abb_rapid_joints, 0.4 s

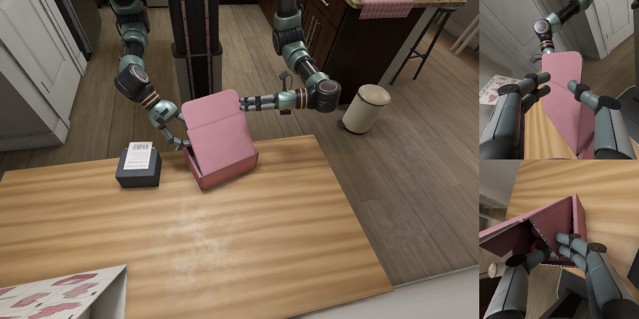R joints -30 -4 121 35 -64 72, 359 -98 918, 46 54 -70, 26 -84 -47, 0, tips 0 -11 145, 12 4 145, -12 7 146. L joints -1 13 96 91 -106 -36, 344 88 1032, -28 -94 -21, -73 35 -58, 26, tips 0 22 145, 12 -21 147, -12 -21 147. Torso joints 851. Base. Camera 868 -95 1506, -56 19 -81, 24 97 6
T_ROB_R: MoveAbsJ [-30.4,-4.1,121.1,34.5,-64.2,71.6], vmax, fine, tool0;
T_ROB_R: g_MoveTo 0.0;
T_ROB_R: Set_thumb [0.0,-10.7,144.6];
T_ROB_R: Set_index [11.5,3.9,145.3];
T_ROB_R: Set_middle [-11.5,6.5,145.9];
T_ROB_L: MoveAbsJ [-1.3,12.6,96.0,91.1,-106.2,-35.5], vmax, fine, tool0;
T_ROB_L: g_MoveTo 25.7;
T_ROB_L: Set_thumb [0.0,21.7,145.3];
T_ROB_L: Set_index [11.5,-21.1,146.7];
T_ROB_L: Set_middle [-11.5,-21.1,146.8];
Set_torso [850.5];
Set_base [0.0,0.0,0.0];

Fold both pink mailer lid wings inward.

T_ROB_R: MoveAbsJ [-30.3,-3.7,120.9,35.2,-64.2,71.8], vmax, fine, tool0;
T_ROB_R: Set_thumb [0.0,17.0,126.8];
T_ROB_R: Set_index [11.5,-8.2,139.4];
T_ROB_R: Set_middle [-11.5,-10.0,138.9];
T_ROB_L: MoveAbsJ [-8.3,18.6,101.6,96.2,-98.3,-36.4], vmax, fine, tool0;
T_ROB_L: g_MoveTo 25.1;
T_ROB_L: Set_thumb [0.0,22.0,144.7];
T_ROB_L: Set_index [11.5,-21.0,146.8];
T_ROB_L: Set_middle [-11.5,-20.8,146.7];
Set_base [0.0,0.1,0.0];
